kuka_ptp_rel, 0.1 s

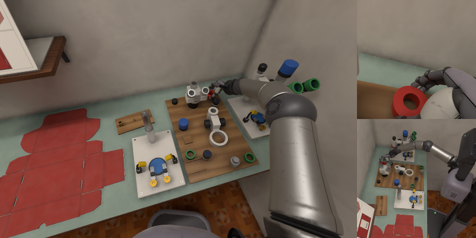R joints 102 14 17 50 34 -22 -32, 700 -113 37, 2 50 -87, 100 -4 0, 47, tips 13 11 104, 20 70 105, 5 70 105, -9 35 48. Torso joints 725. Base. Camera 125 5 588, 59 5 -81, 8 -100 0

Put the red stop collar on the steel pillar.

PTP_REL {A1 2.21, A2 0.04, A3 -0.30, A4 -0.53, A5 -1.40, A6 -4.52, A7 -0.17}
GRIP(31.7)
